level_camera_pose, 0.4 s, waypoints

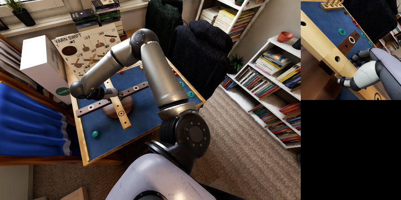R -198 517 318, -4 100 6, 87 1 50, 34, tips 14 16 104, 19 62 105, 4 63 105, -10 63 102. Base. Head -52 59. Camera 665, 0 86 51, 100 0 0
R451629329496600506587501550034t500500500i500500500m500500500r500500500 B500500500 E500500

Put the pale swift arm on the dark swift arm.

R451631329496600506586501551019t503538484i499477493m500490497r500496499
